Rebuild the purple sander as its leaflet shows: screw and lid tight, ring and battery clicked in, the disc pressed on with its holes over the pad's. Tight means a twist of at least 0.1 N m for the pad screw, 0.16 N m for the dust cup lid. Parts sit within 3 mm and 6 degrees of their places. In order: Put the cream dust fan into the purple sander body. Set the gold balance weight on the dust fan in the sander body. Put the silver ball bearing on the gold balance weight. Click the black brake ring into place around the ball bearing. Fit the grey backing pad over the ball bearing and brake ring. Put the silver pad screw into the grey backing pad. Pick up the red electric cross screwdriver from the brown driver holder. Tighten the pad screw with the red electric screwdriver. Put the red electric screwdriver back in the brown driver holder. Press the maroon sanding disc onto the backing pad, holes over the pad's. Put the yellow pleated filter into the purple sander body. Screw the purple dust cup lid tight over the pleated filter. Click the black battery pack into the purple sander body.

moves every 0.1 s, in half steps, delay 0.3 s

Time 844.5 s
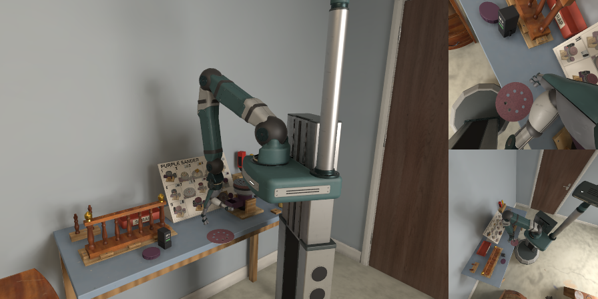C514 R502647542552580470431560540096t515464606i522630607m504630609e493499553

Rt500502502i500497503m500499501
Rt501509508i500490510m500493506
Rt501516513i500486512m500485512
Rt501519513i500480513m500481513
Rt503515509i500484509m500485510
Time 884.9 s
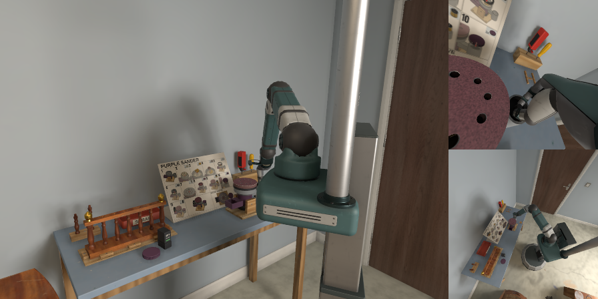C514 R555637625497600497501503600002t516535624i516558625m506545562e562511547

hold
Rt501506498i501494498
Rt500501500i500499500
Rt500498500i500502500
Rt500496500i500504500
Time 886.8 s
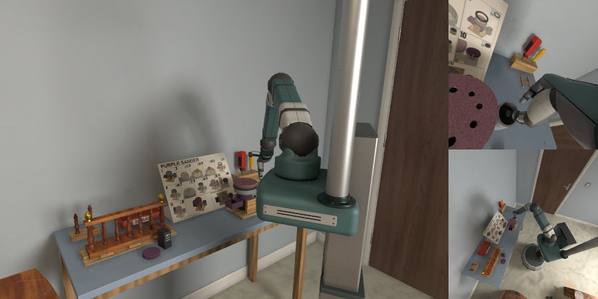C514 R555624625497600497501503600010t515530624i515566626m507544566e562502542

Rm500500502
R491492490t500488501i500512500m500500502
R474478475500496500500t500476501i500524500
R450470454501490499500t500472500i500527500
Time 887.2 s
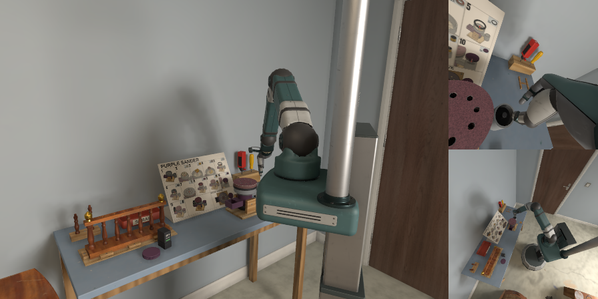C514 R555620625497600497501503600010t515529624i515565626m507544572e562499541

R428476433501484499500
R416488419500480497500i500508499
R412496415499478499500
R409500415499478499500
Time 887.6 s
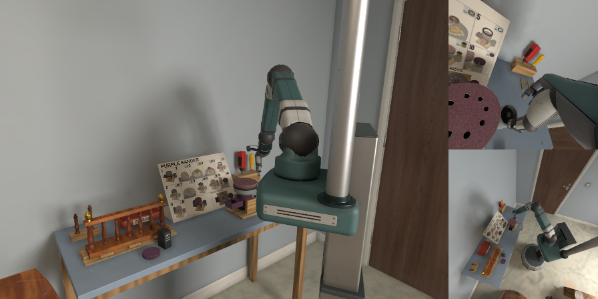C514 R548616618498600498496502600047t515505625i515590626m507544574e558492535

R409504415500476500500
R409506415501474499500
R409508415500474497500
R408510416499472499500
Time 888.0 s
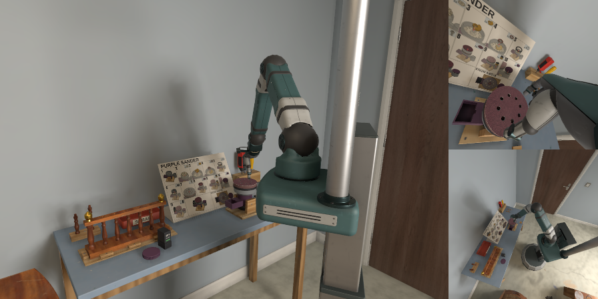C514 R533615603499600498482502598055t515499624i515595625m507544574e552487530

R407512415500472500500
R407512415501470499500
R408514413501470499500
R409516415501470499500
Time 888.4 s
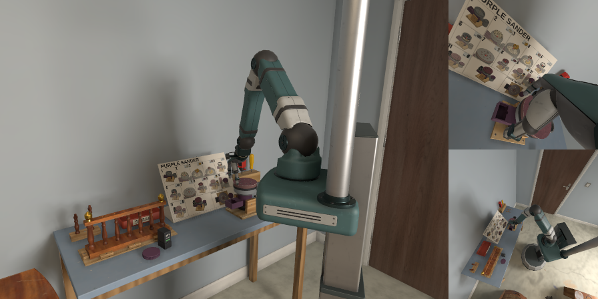C514 R515616585501600499464502593055t515499624i515595625m507544574e542484525

R408518413501468499500
R408518413501468499500
R408520413501468499500
R411522413501468499500
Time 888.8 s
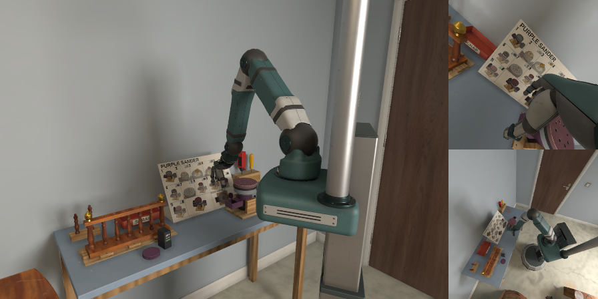C514 R498619568503600501445501583055t515499624i515595625m507544574e532484519

R411524413501468499500
R409526415500468500500
R411528413500468500500
R411530413501470501500
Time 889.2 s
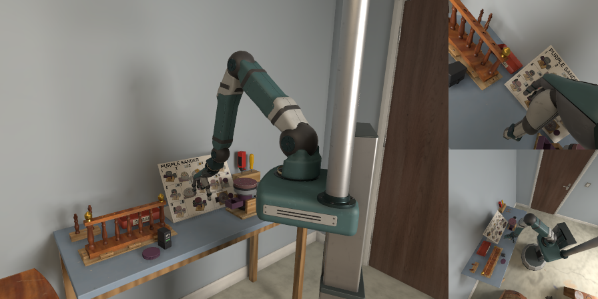C514 R480623551504600503427501568055t515499624i515595625m507544574e520486513

R414532414501470501500
R414536416501470501500
R414542416501472501500
R418550418501474501500
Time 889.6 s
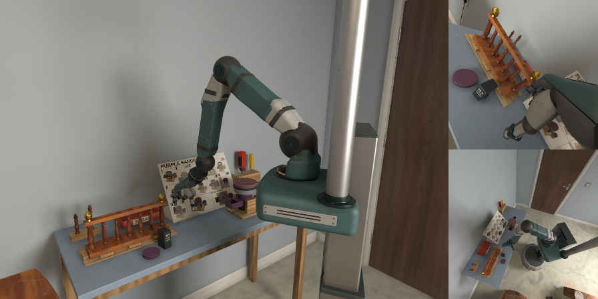C514 R462629534504600505413501550055t515499624i515595625m507544574e508492506

R422558422500476500500
R437562436500480500500
R457564455501486501500
R476550473
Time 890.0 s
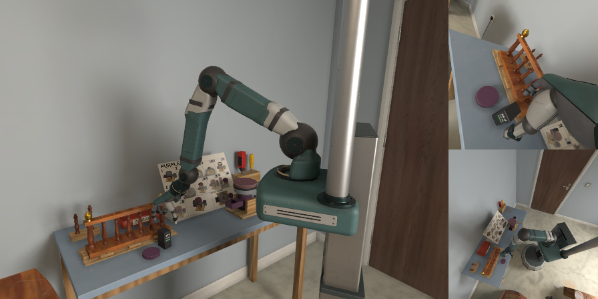C514 R445638517502600507405500531055t515499624i515595625m507544574e496501497

hold
R499506496
R500500500500500500500
R500500500
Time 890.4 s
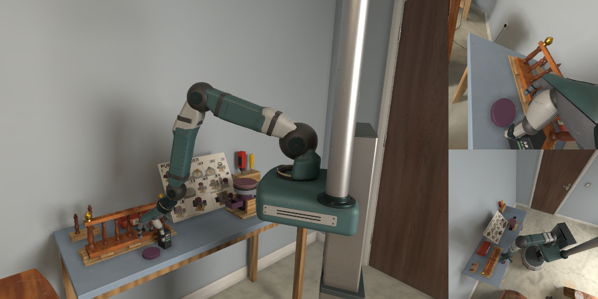C514 R435650507502600508402500521055t515499624i515595625m507544574e488513493

hold
R500512500
R499536501
R498550504
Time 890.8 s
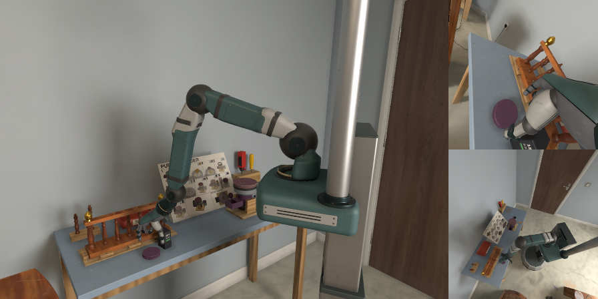C514 R435651507502600508402500521055t515499624i515595625m507544574e488514492

R498548504
R500540503
R500534500
R500524500
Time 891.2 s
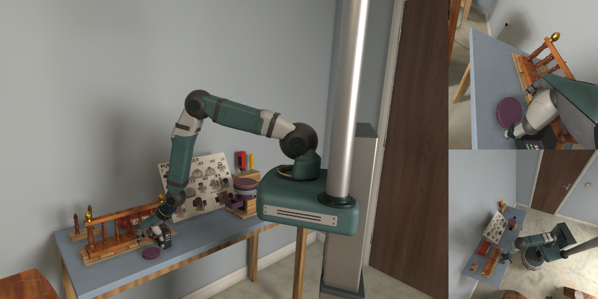C514 R435657507502600508402500521055t515499624i515595625m507544574e486520493

R500512500
hold
hold
Rt500505500i500494500
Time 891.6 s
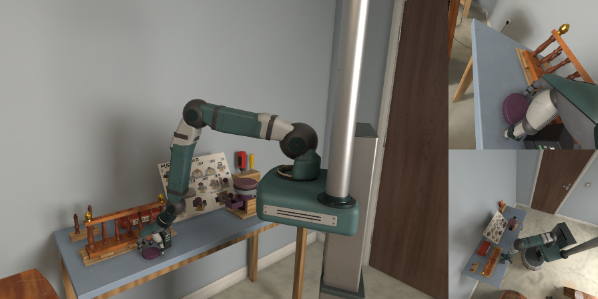C514 R434664507502600508402500521055t515499624i515595625m507544574e484526494

hold
Rt500505500i500494500
Rt500505500i500494500
Rt500505500i500494500
Rt500505500i500494500
